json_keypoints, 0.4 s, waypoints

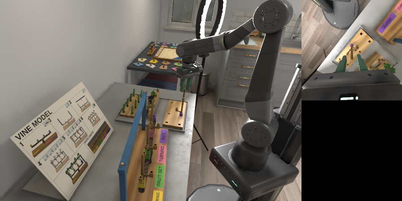R 199 -383 206, 0 0 -100, 98 18 0, 32. Base. Camera 742 434 692, -34 -79 -51, -93 37 4
{"arm": {"points": [198.5, -383.2, 325.9, 173.1, -387.9, 205.9, 224.2, -378.4, 206.0]}, "base": [0.0, 0.0, 0.000]}

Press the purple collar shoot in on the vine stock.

{"arm": {"points": [198.0, -382.9, 308.8, 172.8, -387.4, 188.7, 223.9, -378.0, 188.9]}, "base": [-0.2, 0.0, 0.000]}
